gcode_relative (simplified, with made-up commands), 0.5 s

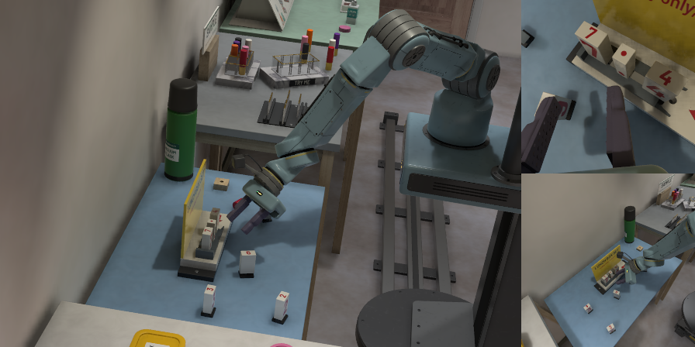R 527 464 96, 56 56 -61, 71 -70 0, 45. Camera 281 2031 1053, 11 -88 -47, -98 -18 9

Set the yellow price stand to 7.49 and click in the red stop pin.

G91 G1 X-6.9 Y18.8 Z-0.4 A-1.9 B1.7 C20.7 S45.0
